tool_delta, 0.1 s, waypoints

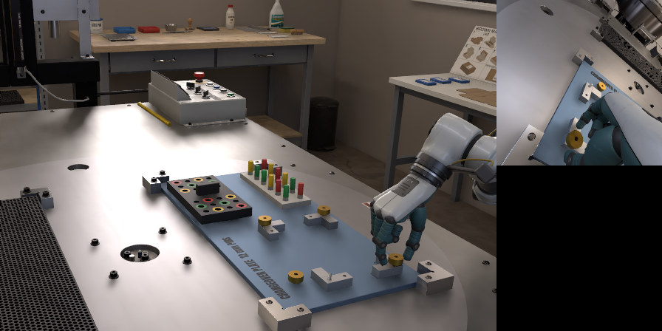R 271 490 957, 0 100 0, -91 0 -42, 21, tips 15 22 125, 15 72 125, 7 43 72, -10 41 63, -22 40 56. Base. Camera 533, 1 33 94, 100 -4 0

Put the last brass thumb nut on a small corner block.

R498508486500500500501t500500500i500500500m500500501r500500503l501499502 B500500500
